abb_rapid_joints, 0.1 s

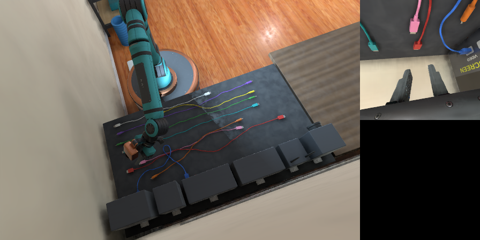R joints -12 5 109 -58 53 92, 781 3 97, 51 -58 -64, 74 67 -1, 32. Camera 1003 342 1133, -38 -11 -92, -3 99 -11
MoveAbsJ [-12.2,5.2,109.1,-57.5,52.7,91.6], vmax, fine, tool0;
g_MoveTo 31.9;

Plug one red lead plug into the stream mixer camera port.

MoveAbsJ [-12.0,5.8,108.8,-57.6,53.1,92.3], vmax, fine, tool0;
